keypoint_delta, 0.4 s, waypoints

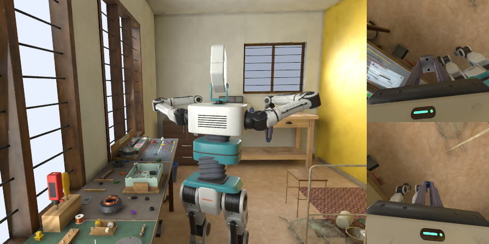R 579 374 1627, 0 100 1, 80 0 -60, 13. L 108 374 1847, 0 100 0, 72 0 -69, 39. Base. Camera 576, 0 15 99, 100 2 0

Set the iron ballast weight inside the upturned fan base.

R500501501509500492489499507 L500499502470500526527500471 B463501478
